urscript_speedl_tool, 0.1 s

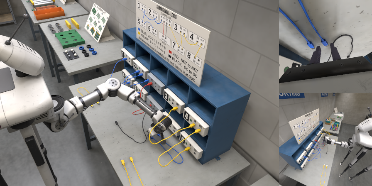R 79 1136 1018, -27 87 41, -84 0 -54, 32. Base. Camera 1173, 0 62 78, 100 0 0

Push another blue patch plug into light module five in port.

speedl(in_tool([0.013, 0.005, 0.053, 0.02, 0.00, -0.07]), a=5)
rq_move(182)
set_base([0.000, 0.000, 0.00])
